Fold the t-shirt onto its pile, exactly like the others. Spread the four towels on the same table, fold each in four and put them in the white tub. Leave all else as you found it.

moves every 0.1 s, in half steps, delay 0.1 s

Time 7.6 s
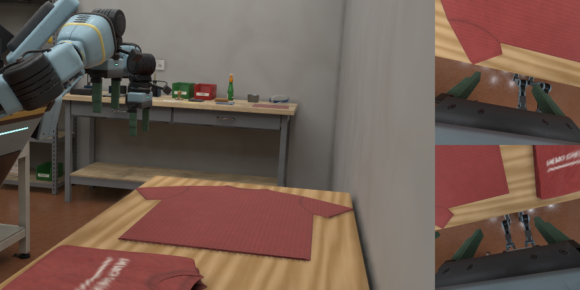C509 R430541608501600499482500402110e405521541 L440568693500600500482500402110e383510743

B490537499
B490536500
B490535500
B491534500
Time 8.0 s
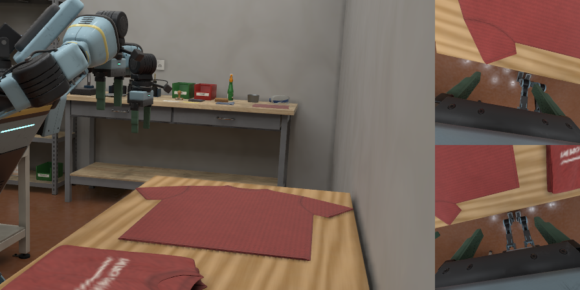C509 R429541624501600499482500402110e404521558 L439568710500600500482500402110e382510760

B491533500
B491532500
B492531500
B492530500
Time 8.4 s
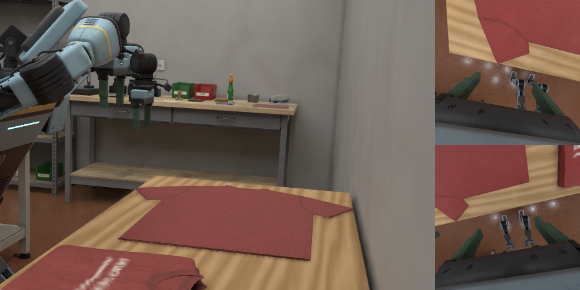C509 R427541640501600499482500402110e402521574 L438568725500600500482500402110e381510775

B492529500
B493527500
B493525500
B493524500
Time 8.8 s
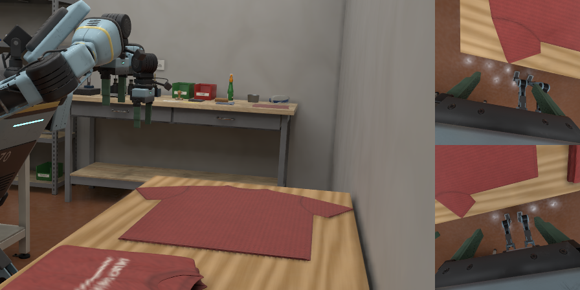C509 R426541653501600499482500402110e401521587 L437568738500600500482500402110e380510788

B494523500
B494522500
B494521500
B495519500
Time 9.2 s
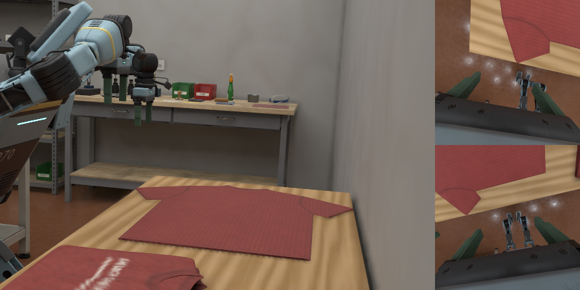C509 R426541663501600499482500402110e400521598 L436568749500600500482500402110e379510799

B496517500
B496515499
B496513499
B497511500
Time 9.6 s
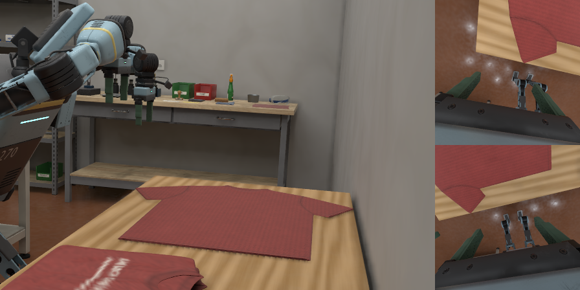C509 R425541670501600499482500402110e400521606 L436568756500600500482500402110e379510807

B497510501
B498509500
B498507500
B499504500
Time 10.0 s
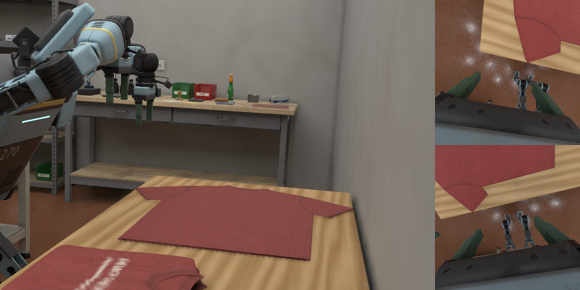C509 R425541675501600499482500402110e399521611 L435568761500600500482500402110e378510812

B499502500
hold
hold
hold
R504514486500500500460e496500481 L503508496500506500460
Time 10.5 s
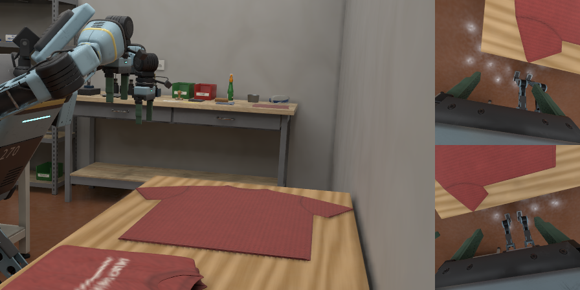C509 R425541676501600499482500402110e399521612 L435568761500600500482500402110e378510813

R508528473500500500460e491498464 L504518491500512500460
R512538461500500500460e484494451 L506524485500516500460
R515548453500500500460e480492445 L506528483500518500460
R516554447500500500473e481502442 L505534481500520500472
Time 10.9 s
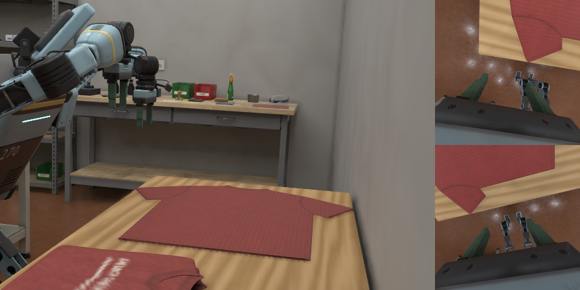C509 R426546670501600499482499402071e397520605 L436572760499600500474500403073e380511812

R516558443e488522442 L507536480500524500500
R517560440e494538444 L507538480500524500500
R517560440e490536446 L509536479500524500500
R518562442500498500500 L507536480500524500500
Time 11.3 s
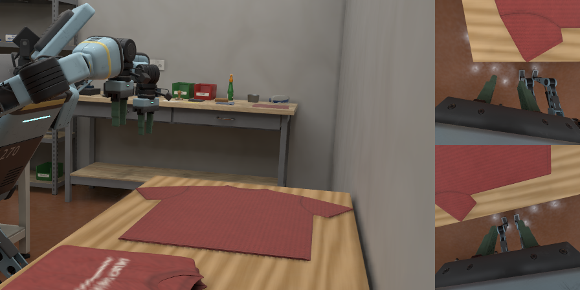C509 R430559658501600499482499402044e394524593 L437580755499600500458500409045e385511810

R518560442 L506536478499524498500
R518560442 L507538480499524498500
R517560440 L507538480500524500500
R517560440 L509536479500524500500
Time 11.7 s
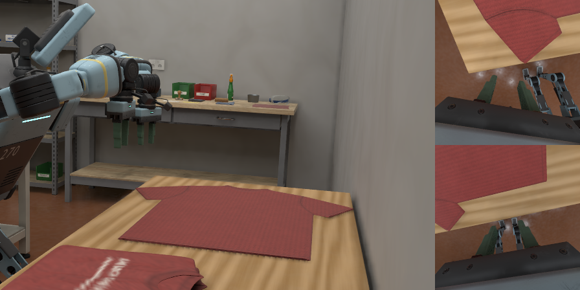C509 R434573645501600499483500401044e392533582 L439588751500600500442500419045e391513807

R517560440 L509536479500524500500
R520562441 L507536480500524500500
R520560441 L507538480500524500500
R517560440e481526470 L507538480499524498500
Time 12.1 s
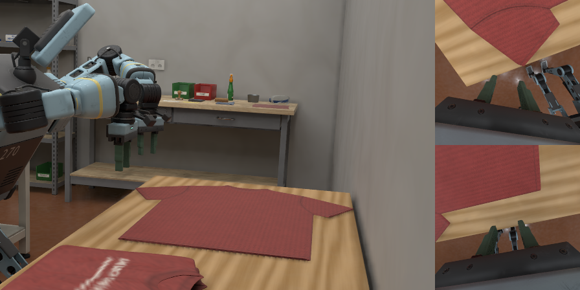C509 R438586632500600500483500401044e388542573 L441596746500600500428500431045e397514803

R517560440 L507536480499524498500
R518560442500498500500 L507536480500524500500
R516560443 L507536480500524500500
R515556446 L507534480500522500500
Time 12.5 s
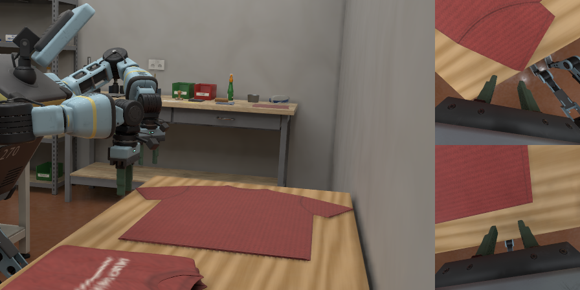C509 R441600618500600500484500401044e384548568 L442605742500600500416500446045e403516799

R515548453 L506530483500518500500
R511536462 L505522488500514500500
R507526475 L502516492500510500500
R504514486 L502508495
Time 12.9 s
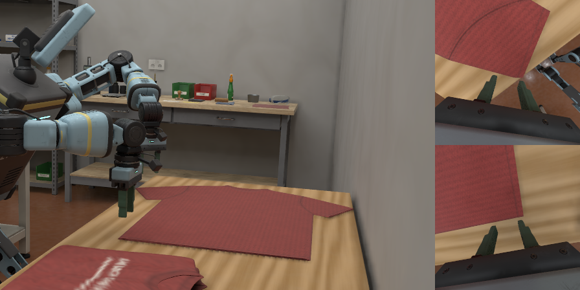C509 R445610608500600500484500401044e381554564 L444611738500600501409500459045e408519795

hold
R500500500 L500500500
hold
hold
R500506500 L498506501498502501500
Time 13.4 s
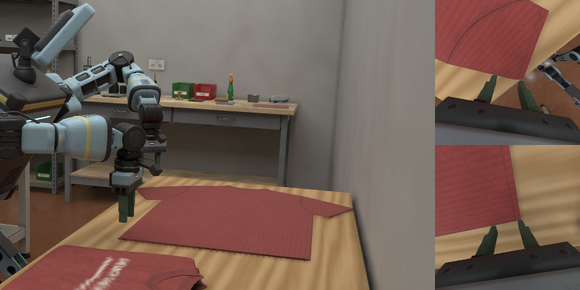C509 R445612606500600500484500401044e381555564 L444612737500600500408500460045e409519794

R500514500 L499514503
R498522501 L501524502
R498528501 L501528502
R500532500 L499530503
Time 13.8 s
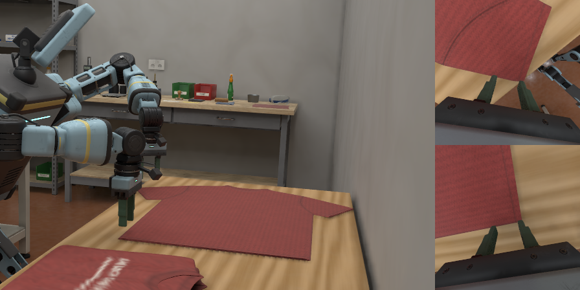C509 R445616606500600500484500401044e381556564 L444616737499600500408499461045e409521794

R500530500 L498530501499500498500e509522504
R500524500503500501500 L500522500e506524510
R500514500 L501514502e503520510
R500506500 Le501512506
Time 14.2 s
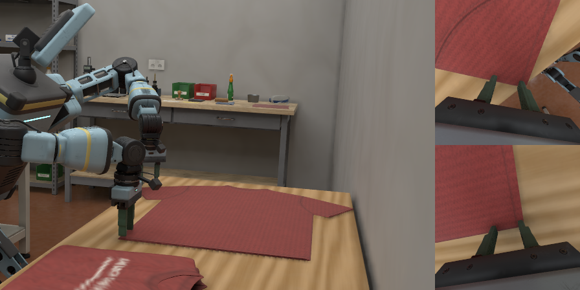C509 R445622606500600501484501401044e381559564 L444622738500600499408500461045e411525795

L500502500
R500500500
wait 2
R500502500 L500502500
R500506500 L500504500
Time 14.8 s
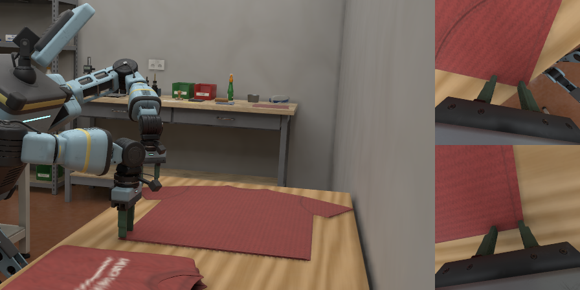C509 R445622606500600501484501401044e381559564 L444622738500600499408500461045e412526795

R500508500 L500506500
R500508500 L500506500
R500508500 L500506500
L500506500
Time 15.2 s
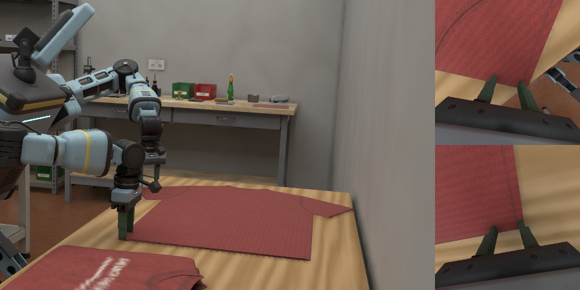C509 R445623606500600501484501401044e381560564 L443623738500600499408500461045e412527795

R500508500500500500500 L502506499
L502506499
L502506499
L500506500
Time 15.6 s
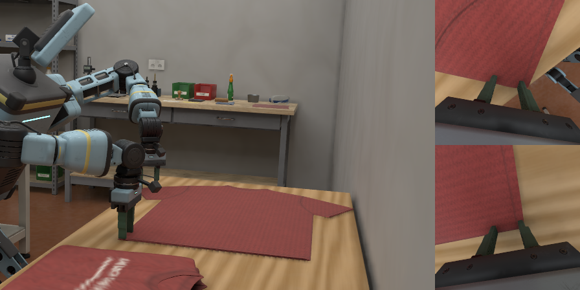C509 R445623606500600500483500401044e381560564 L443625738500600499408500461045e412527795

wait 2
R500508500501500502490 L502506499500500500490
R500508500501500502490 L502506499500500500490
R500506500500500500490 L500506500501500502494
R498508501500500500497
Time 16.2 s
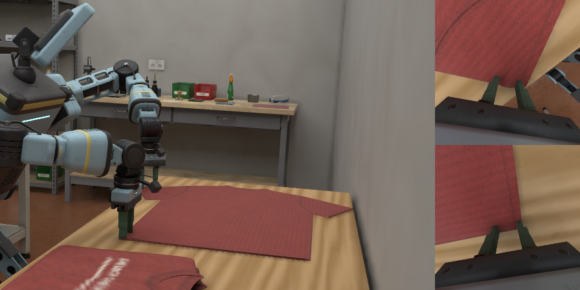C509 R445623606500600500483500401035e381560564 L444625738500600499408500461035e412527795

hold
L500506500500500500500
hold
hold
R500506500501500502490 L501506502500500500490
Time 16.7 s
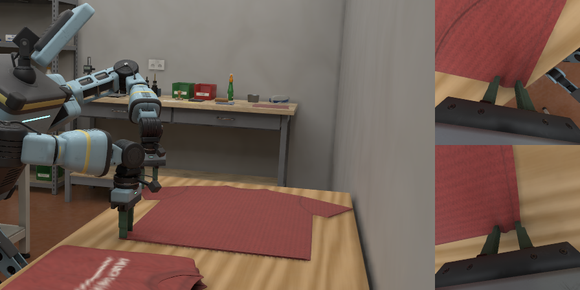C509 R445623606501600500483500401032e381560564 L444625738500600499408500461033e413527795

hold
R500508500501500502497 L498504501500500500497
hold
L501506502
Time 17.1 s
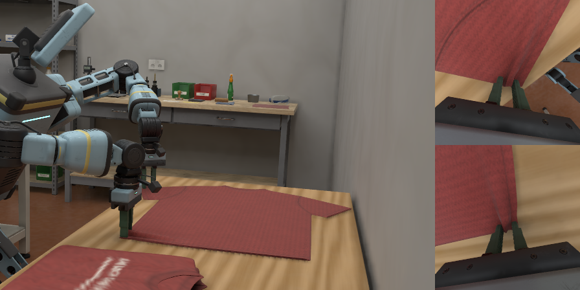C509 R445623606500600500483500401020e381560564 L443625738501600499408500461021e412527795

L501506502501500502500
hold
hold
R498508501501500502490 L501506502500500500490
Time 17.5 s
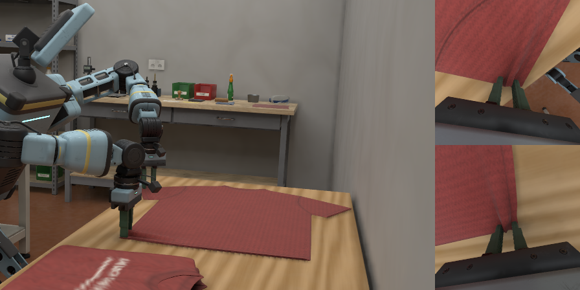C509 R445623606500600500483500401020e381560564 L444625738500600499408500461021e412527795

R498508501501500502490
R500508500500498500494
hold
R500508500501500502505
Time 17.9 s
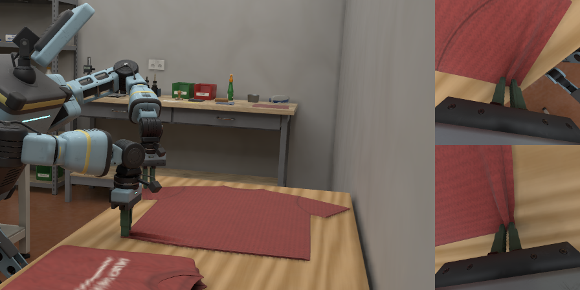C509 R445623606501600500484500401004e381560564 L444625738500600499408500461011e412527795

hold
hold
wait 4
R497508499500500500494 L498506501503500501494
R497508499500500500494 L498506501503500501494
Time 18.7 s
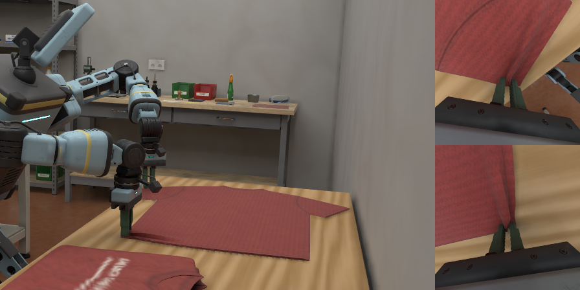C509 R445623606500600500484500401012e381560564 L444625738500600499408500461011e412527795

R499508498501500502494 L500506500501500502495
L501506502
L501506502500500500500
hold
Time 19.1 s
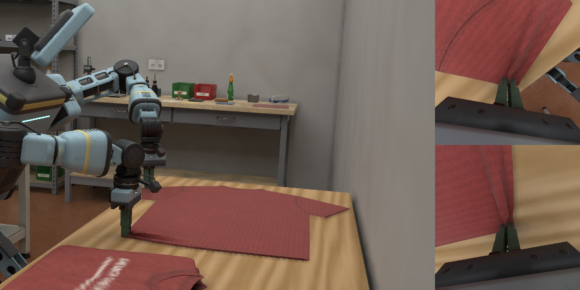C509 R445623606500600500483500401004e381560564 L444625738500600499408500462004e413527795

hold
hold
hold
hold
hold
hold
hold
hold
hold
hold
hold
hold
hold
hold
hold
L501508502
hold
L501506502
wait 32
R496502500 L497500502
R493496499 L492492502
R489486501 L490482503
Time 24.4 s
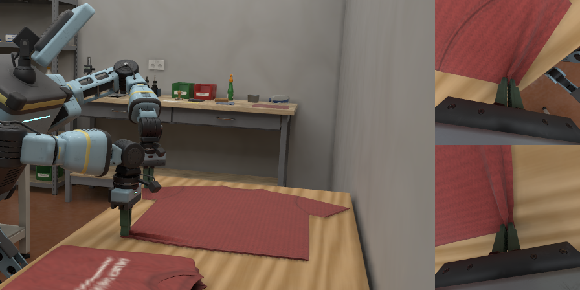C509 R444623606500600500483500401004e380560564 L443624738500600499408500462004e412527795

R483480503 L486474503
R480482502 L481476504
R479488503 L477482504
R477490504 L477486504
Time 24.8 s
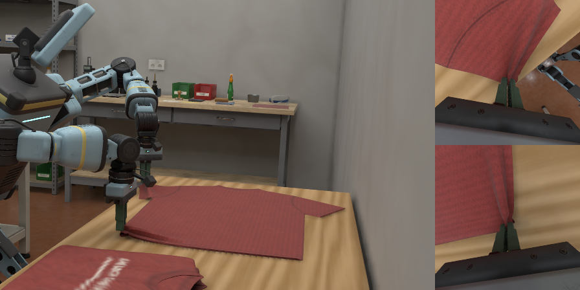C509 R441619607500600501483501401004e378558562 L440619739500600499408500462004e409525797

R477492504 L477488504
R475494505 L475488505
R472494504 L473490506
R471494505 L471490505
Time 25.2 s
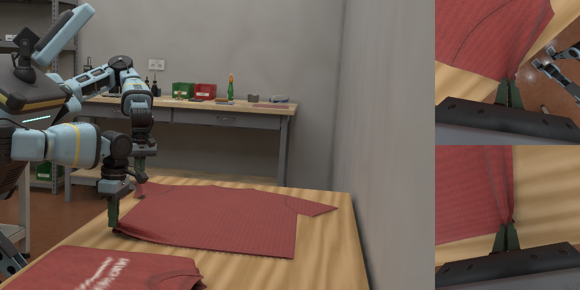C509 R435618608500600500483500401004e376558560 L434616739500600499408500462004e406523800

R468496504 L469492506
R466496505 L469492506
R464496506 L466492505
R463496504 L464494506
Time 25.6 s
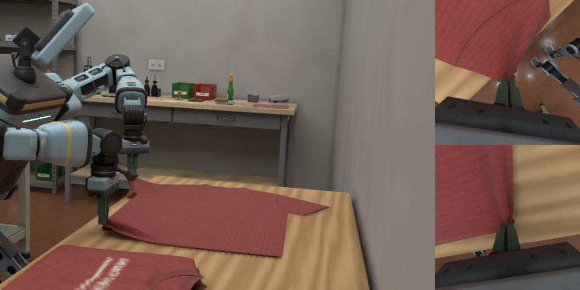C509 R428617609500600500483500401004e372557557 L427614741500600499408500462004e403522803

R462498505 L463496507501500502500
R460498506 L463496507
R460498506 L462496505
R462498505e483492491 L463498504
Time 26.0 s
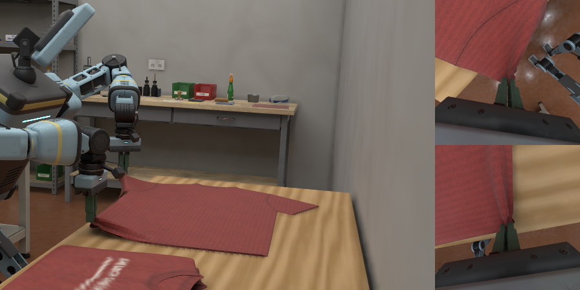C509 R420616610500600500484500401004e367557554 L419613742500600499408500461004e399522807

R464500506 L466500505
R471500505 L473500506
R479500503 L481498504
R489500501
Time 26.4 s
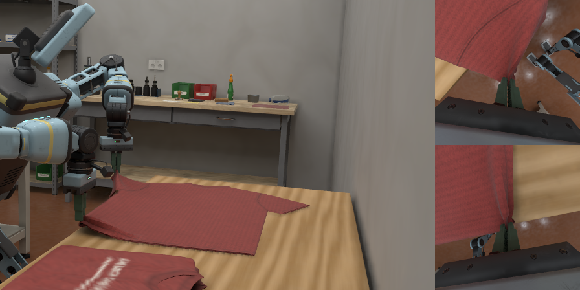C509 R412616612500600500484500401004e364556552 L413613743500600499408500461004e396523810

L498500501
hold
hold
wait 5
R502494499499500503500 L503490498500504500500
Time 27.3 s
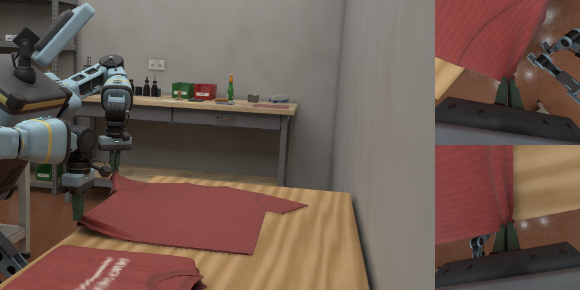C509 R412616612500600500484500401004e363557552 L412613743500600499408500462004e396523810

R504488500 L508480498500508500500
R507484501500500504500 L514472497501510502500
R509482500501500506500 L520466495501512502500
R511480499501500506500 L525462495501514502500
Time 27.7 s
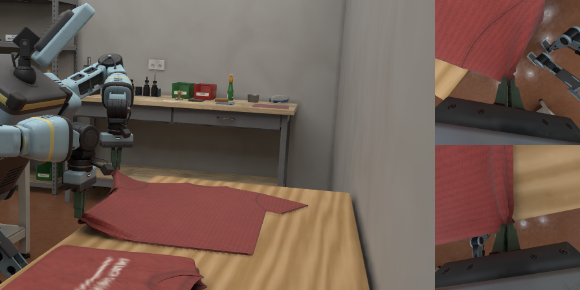C509 R413614612498600500483500401004e364556552 L414609743499600500406499466004e395521810

R513480499501500506500 L529464495501514502500
R515480498499500507500 L531466494501516502500
R515482498499500507500 L535468492499516503500
R518484499501500506500 L537470493499514503500
